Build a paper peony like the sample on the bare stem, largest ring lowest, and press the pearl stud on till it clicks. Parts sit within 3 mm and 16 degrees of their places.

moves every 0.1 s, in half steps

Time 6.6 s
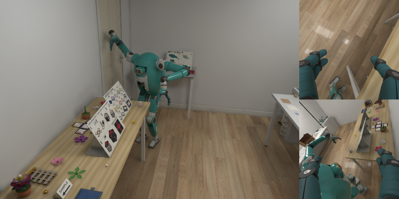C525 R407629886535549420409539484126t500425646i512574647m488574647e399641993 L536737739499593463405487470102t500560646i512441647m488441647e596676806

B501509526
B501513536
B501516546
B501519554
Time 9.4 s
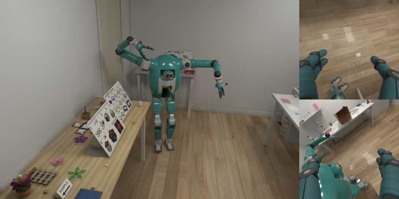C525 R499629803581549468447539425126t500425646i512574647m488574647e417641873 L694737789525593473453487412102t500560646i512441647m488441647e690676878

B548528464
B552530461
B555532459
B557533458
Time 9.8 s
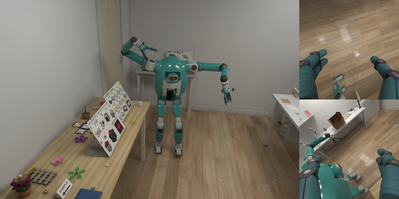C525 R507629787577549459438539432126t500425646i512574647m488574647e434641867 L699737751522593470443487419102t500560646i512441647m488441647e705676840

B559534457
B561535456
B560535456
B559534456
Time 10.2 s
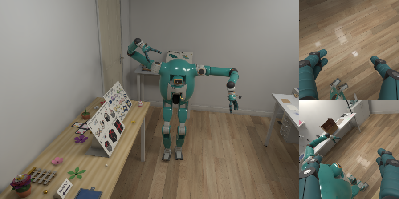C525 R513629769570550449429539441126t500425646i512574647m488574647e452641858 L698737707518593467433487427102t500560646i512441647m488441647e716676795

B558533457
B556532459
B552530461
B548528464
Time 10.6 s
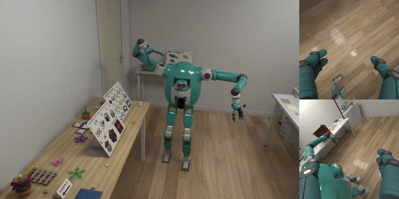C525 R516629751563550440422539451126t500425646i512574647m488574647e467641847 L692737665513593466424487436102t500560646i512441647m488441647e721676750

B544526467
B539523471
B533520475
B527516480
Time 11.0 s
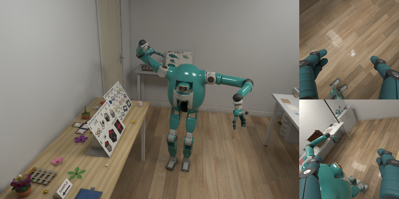C525 R517629738557550435418539458126t500425646i512574647m488574647e477641839 L685737637510593465419487443102t500560646i512441647m488441647e721676719

B521512485
B514509490
B507505494
B503502496
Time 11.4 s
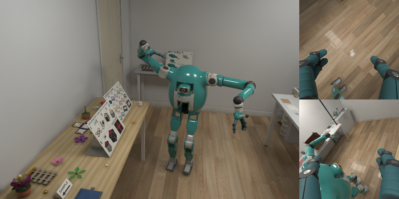C525 R517629733555550433417539461126t500425646i512574647m488574647e480641835 L681737626509593464417487446102t500560646i512441647m488441647e721676707

B505503493
B510506486
B516510478
B522513471
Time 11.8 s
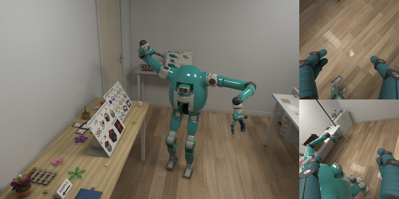C525 R516629732552549431415539464126t500425646i512574647m488574647e484641835 L675737619507593463414487450102t500560646i512441647m488441647e719676697

B528516464
B533519456
B537522450
B541523445
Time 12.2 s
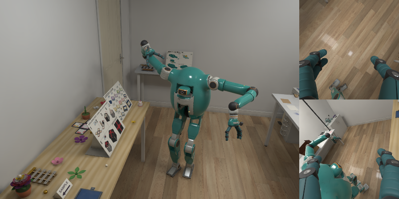C525 R514629727543549424411539476126t500425646i512574647m488574647e495641833 L656737593503593463409487461102t500560646i512441647m488441647e709676666

B546525440
B549527435
B553529430
B556530426
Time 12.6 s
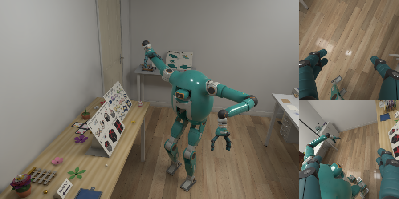C525 R508629720527549417408539494126t500425646i512574647m488574647e510641828 L621737560495593463403487480102t500560646i512441647m488441647e687676621

B558530423
B559531421
B561532419
B562533419
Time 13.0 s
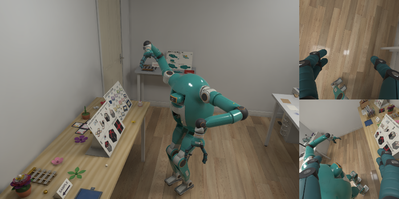C525 R499629713506549413409539516126t500425646i512574647m488574647e528641817 L570737531486593465401487504102t500560646i512441647m488441647e649676574

B562533418
B561532419
B561532420
B559531422
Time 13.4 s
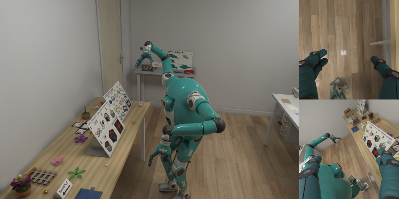C525 R488629708484549415416539538126t500425646i512574647m488574647e542641802 L512737514478593470405487529102t500560646i512441647m488441647e599676536

B557530424
B554529428
B551528432
B548527436
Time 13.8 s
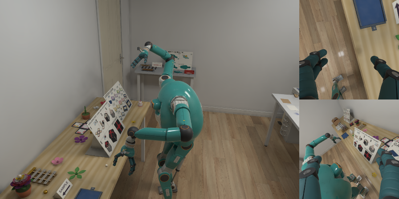C525 R478629707465550420427539556126t500425646i512574647m488574647e551641786 L458737512472593476414487549102t500560646i512441647m488441647e547676514

B544525441
B540522447
B535520453
B530518459
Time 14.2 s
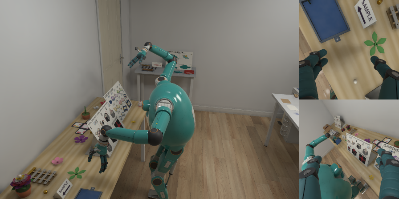C525 R470629707453550427437539567126t500425646i512574647m488574647e556641773 L417737519469593481423487563102t500560646i512441647m488441647e506676505

B525515466
B520511473
B514508480
B509506488
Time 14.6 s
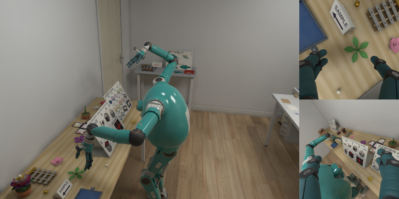C525 R466629708447550432444539573126t500425646i512574647m488574647e557641766 L397737525467593483429487570102t500560646i512441647m488441647e485676504

hold
hold
hold
hold
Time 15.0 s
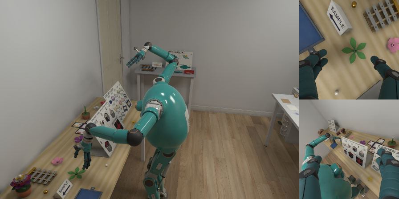C525 R466629708446549432444539573126t500425646i512574647m488574647e557641765 L396737525467593484430487570102t500560646i512441647m488441647e483676503

hold
hold
hold
hold
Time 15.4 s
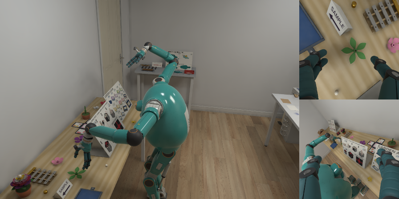C525 R466629708446550432444539573126t500425646i512574647m488574647e557641765 L396737525467593484430487570102t500560646i512441647m488441647e483676503

L493520504
L483540509499502502500
L479548513
L479546513501502502500
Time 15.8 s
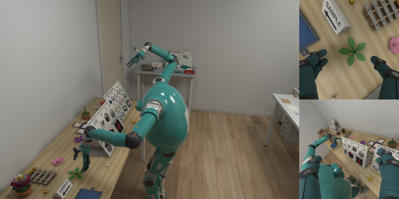C525 R466629708446550432444539573126t500425646i512574647m488574647e557641765 L393744527466593484431487571102t500560646i512441647m488441647e480683505

L484540512
L489528509
L494514505500502500500
hold
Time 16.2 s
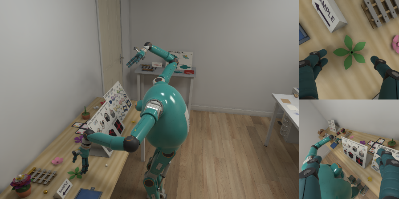C525 R466629708446550432444539573126t500425646i512574647m488574647e557641765 L390751529465593485432486571102t500560646i512441647m488441647e478689506

hold
L501500498
L499502498t500499500
L495508496502498492500t500495500i500502500m500502500
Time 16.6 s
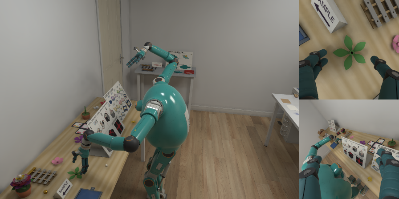C525 R466629708446550432444539573126t500425646i512574647m488574647e557641765 L390751528466593485432486572102t500560646i512441647m488441647e478689506

L489514495507498485500t500499500i500501500m500501500
L485518493511500478500t500496500i500502500m500502500
L487522494513500472500t500502500i500501500m500501500
L489522495513498472500
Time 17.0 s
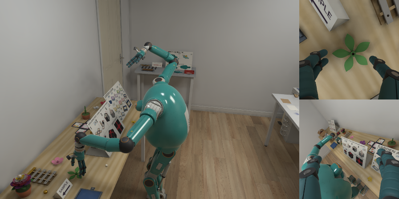C525 R466629708446550432444539573126t500425646i512574647m488574647e557641765 L388756527483598493429493570098t500558646i512442647m488442647e470693510

L493522496510498474500
L494520498509500478500
L494520498507500483500
L498520499505500489500
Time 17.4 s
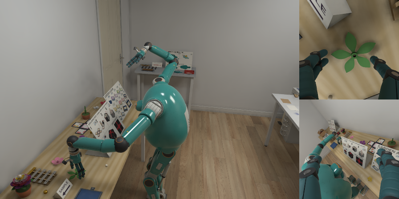C525 R466629708446550432444539573126t500425646i512574647m488574647e557641765 L387760527499600500428499569100t500559646i512442647m488442647e462697516

L500518500
L500512500
hold
L500500500
hold
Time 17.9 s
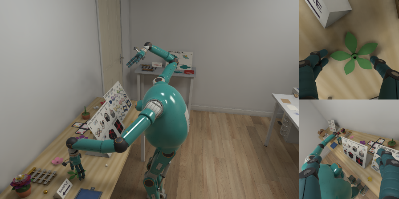C525 R466629708446550432444539573126t500425646i512574647m488574647e557641765 L387762527500600500428500569100t500559646i512442647m488442647e461698517

hold
L500504500
L502508501
L502510501
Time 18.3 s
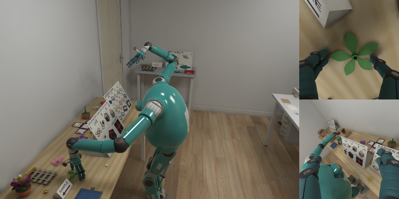C525 R466629708446550432444539573126t500425646i512574647m488574647e557641765 L387763527500600500428500569100t500559646i512442647m488442647e461699517

L500508500
L500508500
L500500500m500499500
Li500499500
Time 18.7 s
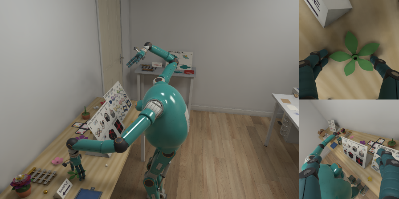C525 R466629708446550432444539573126t500425646i512574647m488574647e557641765 L387764527500600500428500569100t500559646i512442647m488442647e461699518

Li500499500
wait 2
Lm500501500
Lt500493500i500506500m500506500
Lt500488500i500512500m500512500
